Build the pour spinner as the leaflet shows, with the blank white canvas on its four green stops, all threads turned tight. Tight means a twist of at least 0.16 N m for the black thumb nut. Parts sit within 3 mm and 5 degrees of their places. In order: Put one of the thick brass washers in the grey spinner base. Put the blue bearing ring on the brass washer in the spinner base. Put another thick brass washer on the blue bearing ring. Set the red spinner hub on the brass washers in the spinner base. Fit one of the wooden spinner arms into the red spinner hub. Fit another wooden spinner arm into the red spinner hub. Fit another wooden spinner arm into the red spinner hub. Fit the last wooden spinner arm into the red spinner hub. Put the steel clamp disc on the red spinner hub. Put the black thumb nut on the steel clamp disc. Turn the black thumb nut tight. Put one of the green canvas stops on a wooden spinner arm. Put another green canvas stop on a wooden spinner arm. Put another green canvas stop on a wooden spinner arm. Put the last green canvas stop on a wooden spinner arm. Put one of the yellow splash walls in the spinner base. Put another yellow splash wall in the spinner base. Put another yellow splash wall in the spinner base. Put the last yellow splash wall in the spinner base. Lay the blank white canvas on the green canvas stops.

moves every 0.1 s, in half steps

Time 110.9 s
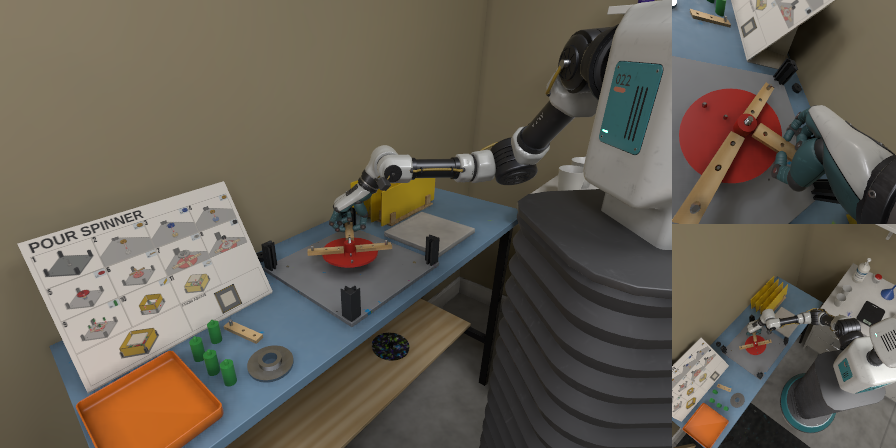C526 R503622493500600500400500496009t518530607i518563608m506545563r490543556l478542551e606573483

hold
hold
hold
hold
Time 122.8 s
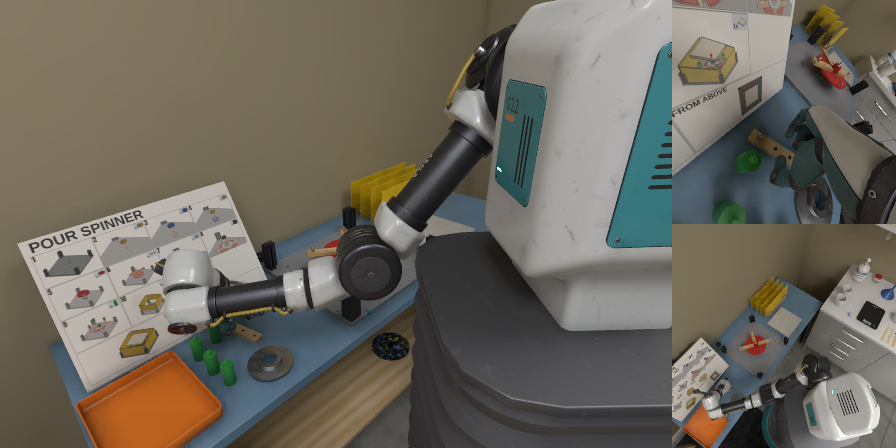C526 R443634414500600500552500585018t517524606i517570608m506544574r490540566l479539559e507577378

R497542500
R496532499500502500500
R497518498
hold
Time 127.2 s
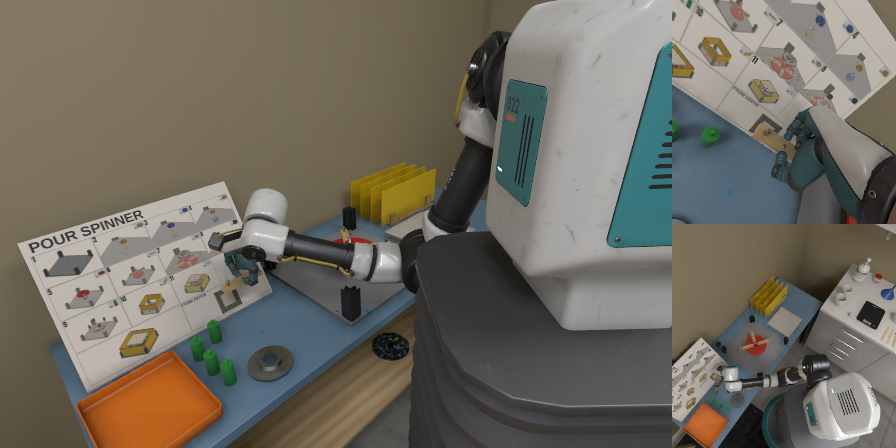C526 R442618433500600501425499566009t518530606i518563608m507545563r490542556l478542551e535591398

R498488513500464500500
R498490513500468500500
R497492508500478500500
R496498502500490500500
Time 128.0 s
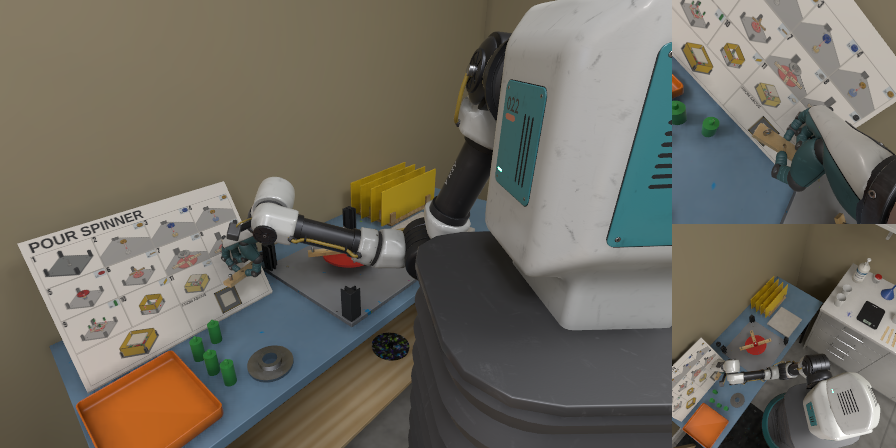C526 R442616435500600501413499550009t518530606i518563608m507545563r490542556l478542551e538590408

B485504482
B471508464
B459513449
B452515440
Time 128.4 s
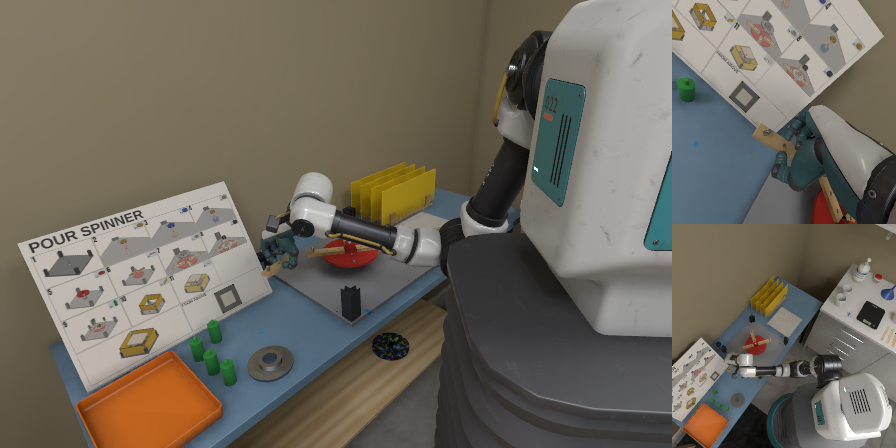C526 R462617443500600500418500558009t518530606i518563608m507545563r490542556l478542551e556590406

R503496492 B451515440
B456513447
B467510460
B483505478
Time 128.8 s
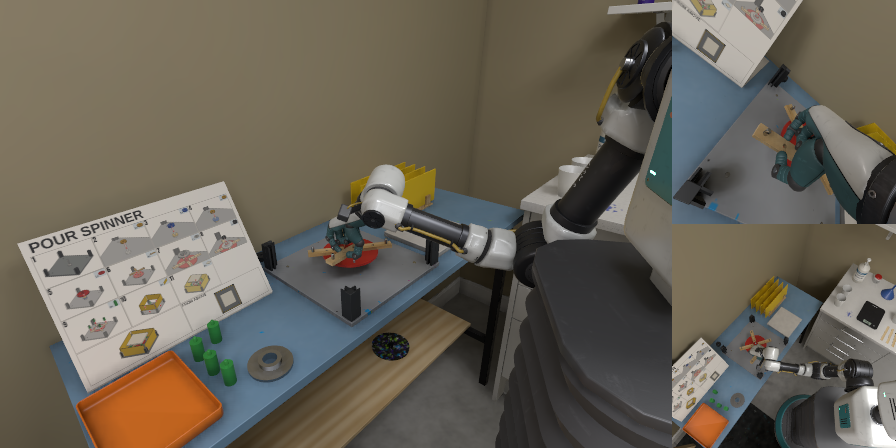C526 R501615450499600501429499570009t518530606i518563608m507545563r490542556l478542551e583590399

hold
hold
hold
hold
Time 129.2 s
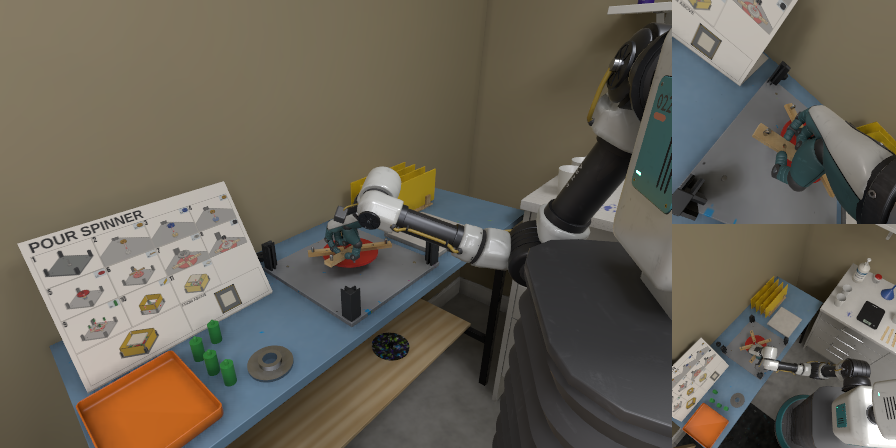C526 R499617451500600500429500570009t518530606i518563608m507545563r490542556l478542551e584590399

hold
hold
hold
Rt499505498r500501499
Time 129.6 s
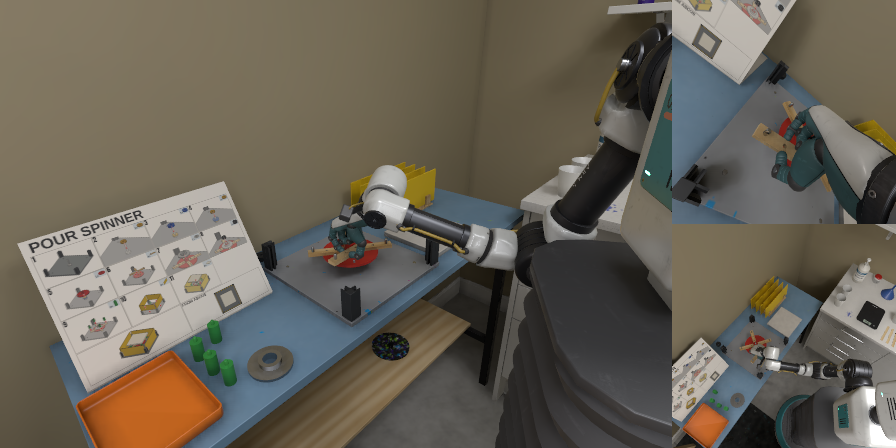C526 R501616450500600501429499571009t518530606i518563608m507545563r490542556l478542551e586590399

hold
hold
R499502502500488500500
R502506507500476500500
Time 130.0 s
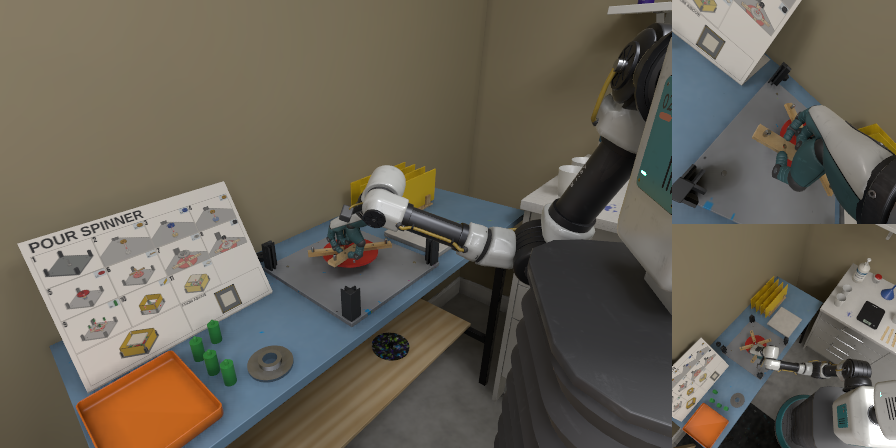C526 R500616451500600501427499568009t517530606i518563608m507545563r490543556l478542551e586590400

R502508511500468500500
R501510513500466500500
R501512513500464500500
R501512513500464500500
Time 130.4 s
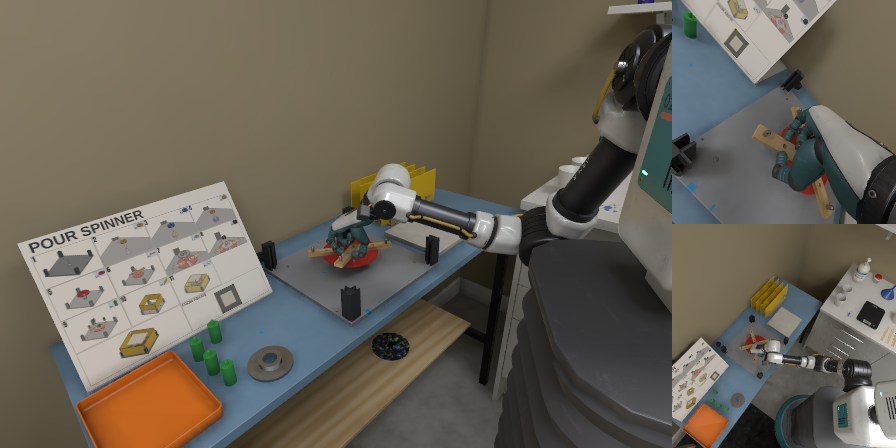C526 R501618454500600501413500549009t517530606i518563608m507545563r490543556l478542551e592587408

R501510513500464500500
R502510514500464500500
R502512514500464500500
R501512513500464500500
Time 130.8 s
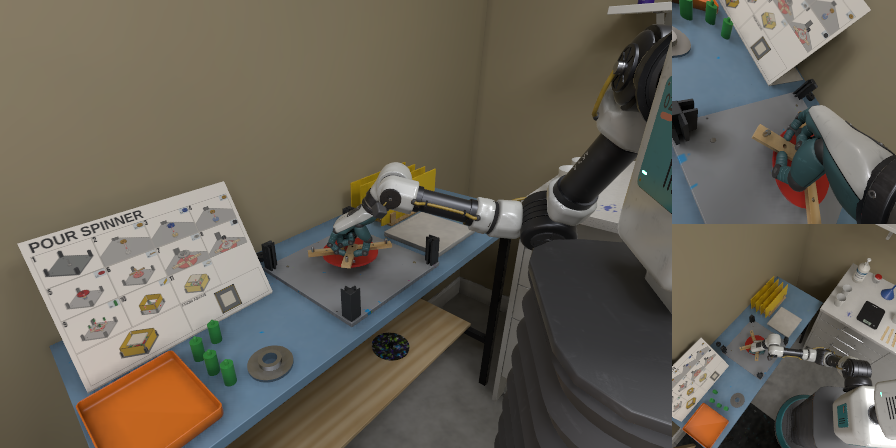C526 R503620457500600501402500521009t517530606i518563608m507545563r490543556l478542551e596583417

R501512513500464500500
R501510513498466499500
R499510512498470499500
R499508509500474500500
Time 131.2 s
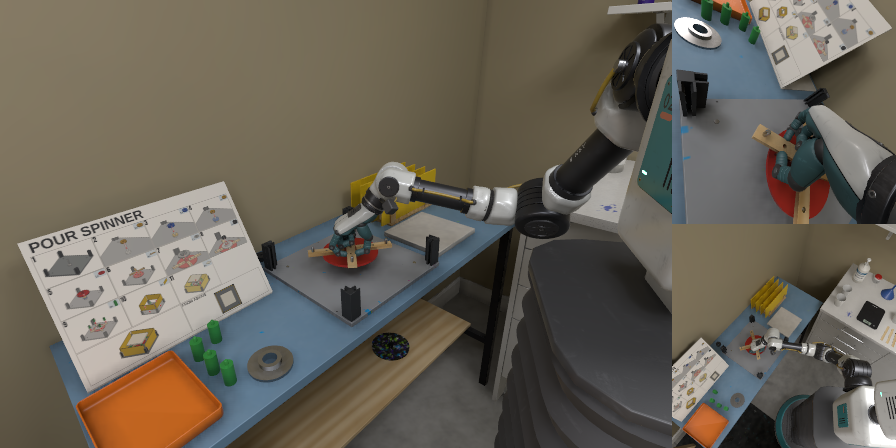C526 R503623460500600500400500497009t517530606i518563608m507545563r490543556l478542551e595578423

R499506504499484502500
hold
hold
hold
hold
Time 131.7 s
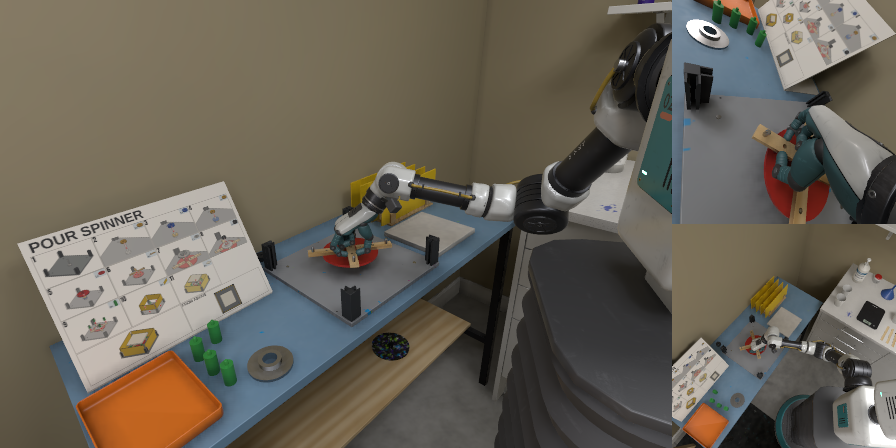C526 R504623461499600500400499492009t517530606i518563608m507545563r490543556l478542551e595577425

hold
R496502495
hold
R496502495501498498500
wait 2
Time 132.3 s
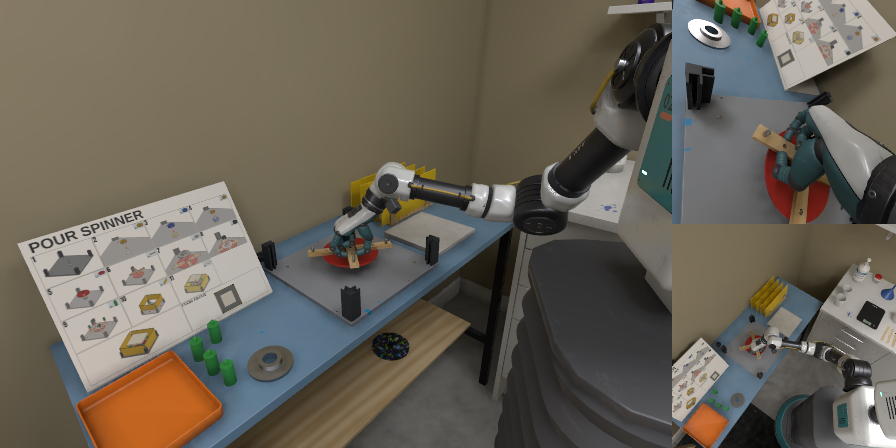C526 R504623461500600500400500491009t517530606i518563608m507545563r490543556l478542551e595577425

hold
R501504498500498497500
R503508500498496496500
R503510500498494496500
R501512498498494496500
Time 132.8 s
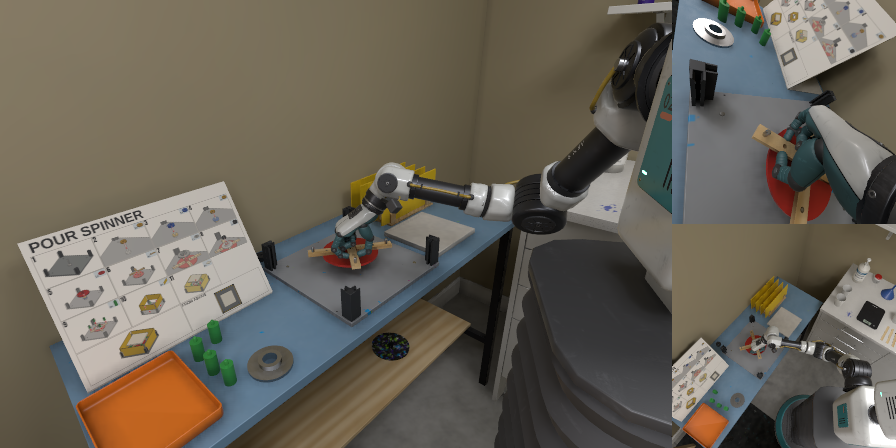C526 R504624461501600499401501490009t517530606i518563608m507545563r490543556l478542551e595577425

R498512499
R497514498
R497514498
R498512496
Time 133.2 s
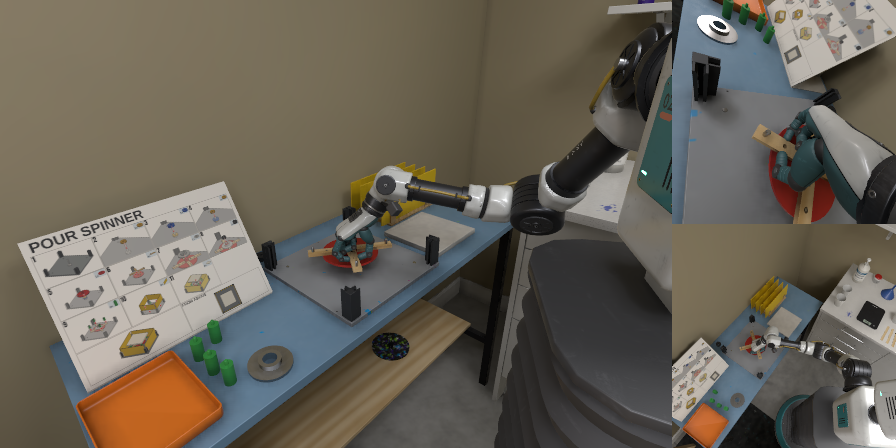C526 R505627461503600499401502488009t517530606i518563608m507545563r490543556l478542551e594577425

R497508498501500498500
hold
hold
hold
Rt500503499i501496498
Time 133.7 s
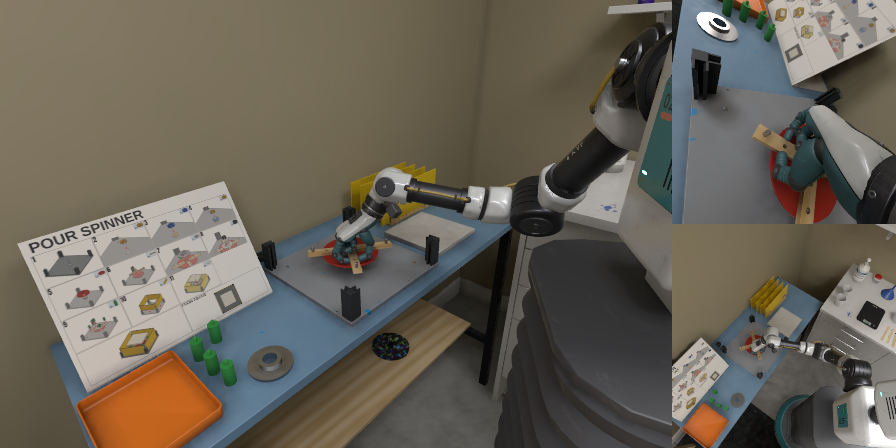C526 R505627461503600499401503488009t517530606i518563608m507545563r490543556l478542551e593577424

Rt501500500i500499500
Rt500498500i500502500
Rt499495500i499504500
Rt499493501i499507499m500499503r500499502l500499501
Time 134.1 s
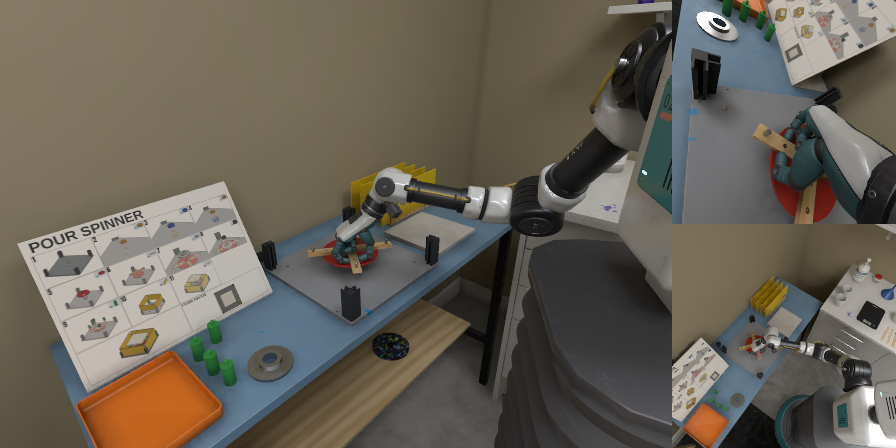C526 R505627461503600499401503488012t517528607i518565608m507545563r490543556l478542551e593577424

R498502496t499495500m500499506r500498506l501498505
Rt500498500i500503500r500499504l500499504
Rt500501499m500500506r500497504l501498504
R497490498m500500506r500499505l500499504
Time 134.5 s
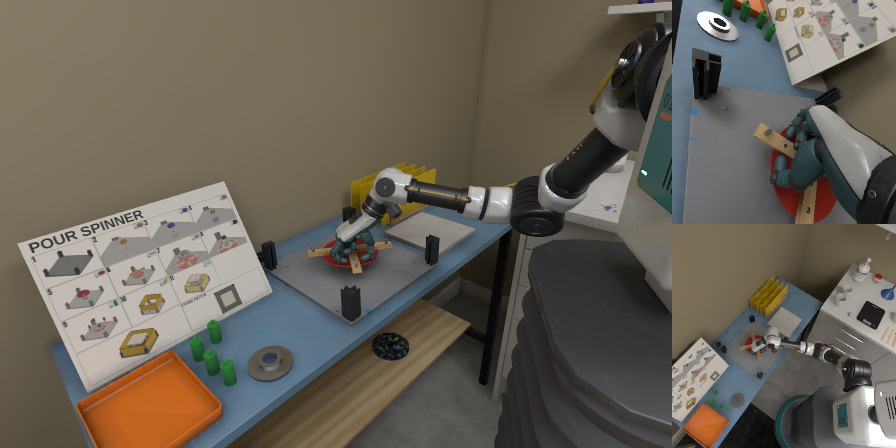C526 R505628461503600499401503488018t517524607i517570608m507544569r490541560l478540555e593577424

R497472498l501499504
R497458498
R496456495r500500502
R496466495r500500501l500500501
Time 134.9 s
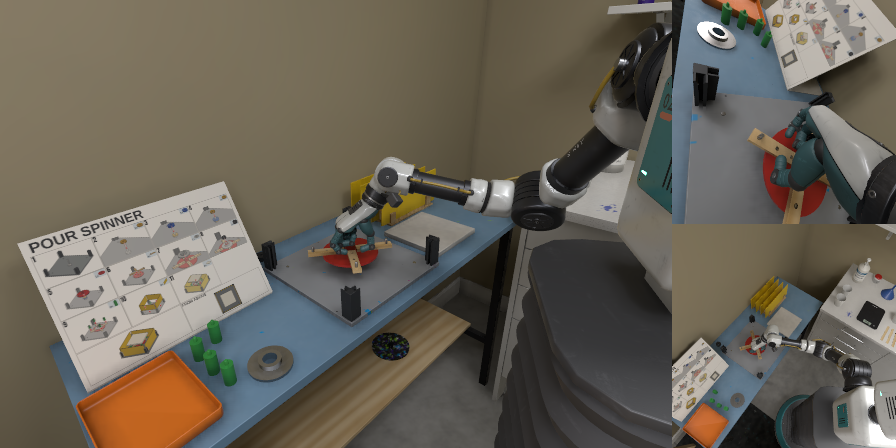C526 R505620461503600499401503488017t517524606i517570608m507544574r490540565l479539559e595575427

R495484496
hold
hold
hold
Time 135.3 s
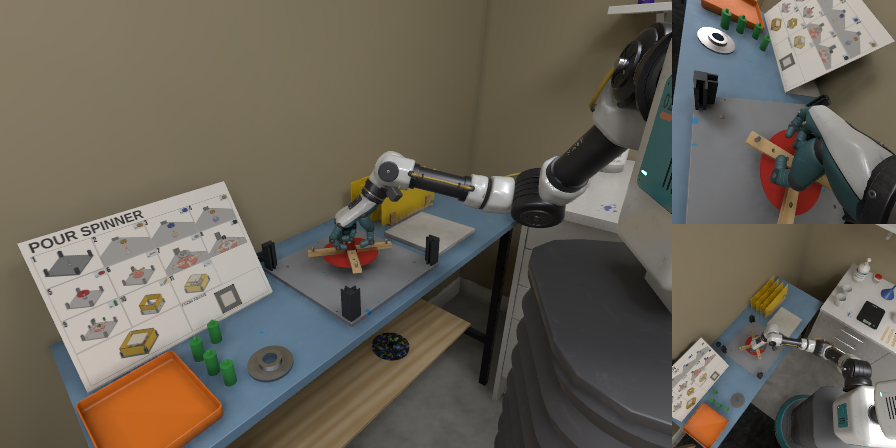C526 R505618461503600499401503488017t517525606i517570608m507544574r490540566l479539559e595575428

Rt500499501i500501502m500500501
Rt501494509i500508510m499501512
Rt502481517i501522517m498513534
Rt499470516i504529514m499543548
Rt498470508i506525506m501558539
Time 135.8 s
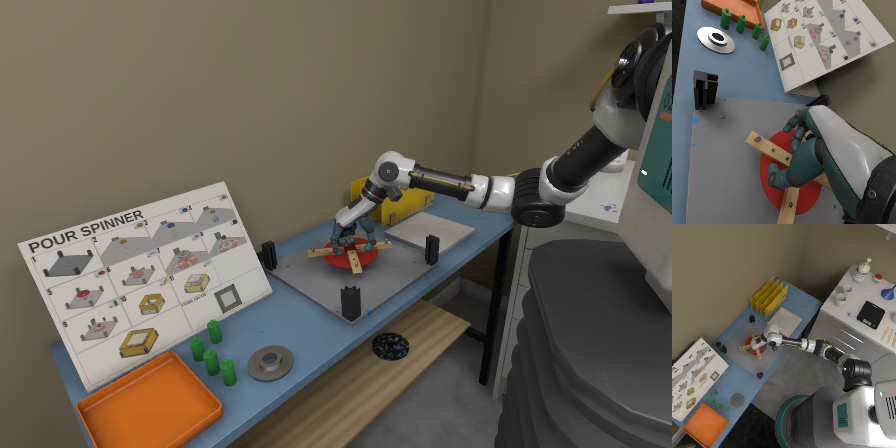C526 R505618461503600499401503488051t518507623i518592625m505555608r490540566l479539559e595575428

Rt498482501i506513500m502549518
Rt498492499i503506499m501525502
Rt499497499m500510499
hold
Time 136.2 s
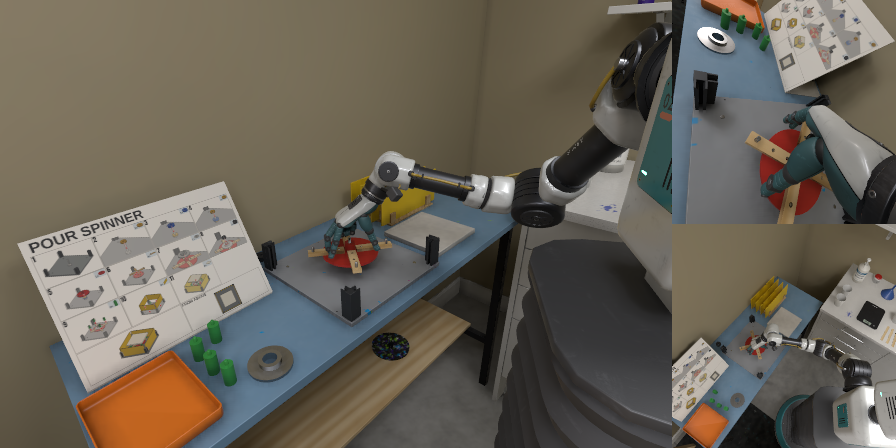C526 R505618461503600499401503488096t515489623i523605625m506604626r490540566l479539559e595575428

hold
R483488475500494500500t500513501i500488501m500489500
R468476449500486500500t500516502
R451482425502480501500t500515501i500489500m500489500
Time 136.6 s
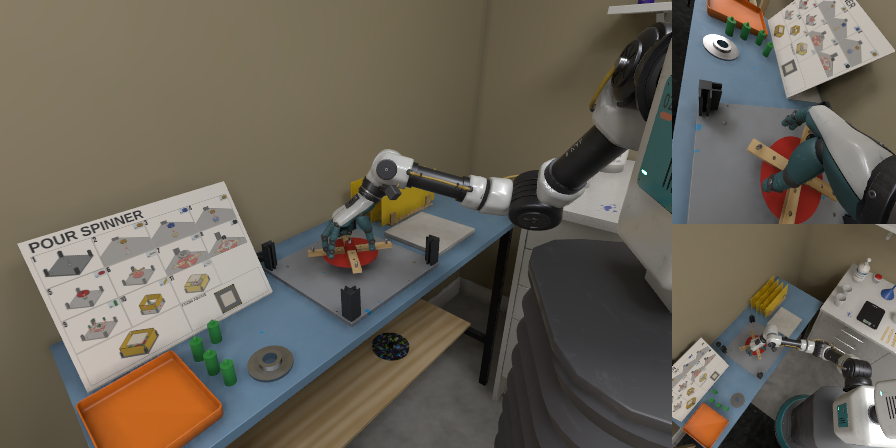C526 R502615457503600499401503483083t515498625i523595626m506598626r490540566l479539559e592576426

R443498412500478500500t500511500i501491500m500489500
R436508404500476500500t500509500i501490500m500489500
R438512405500476500500t500505500i500496500m500490500
R440516406499476502500t500503500i500497500
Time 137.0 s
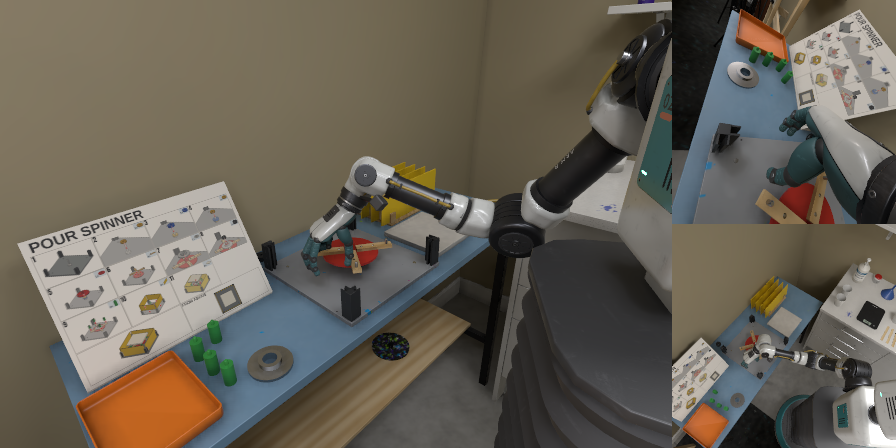C526 R490615438502600500406502467060t515510625i524585626m506585626r490540566l479539559e578583411

R441516408500476503500i500501500m500499500
R441514408502476501500t500505499i500497499m500498499r500501499l500500499
R440514406500474500500t500500499i500500499r500501500l501500500
R440516406499476502500t500505500i500497500m500496500r500500499l500500499
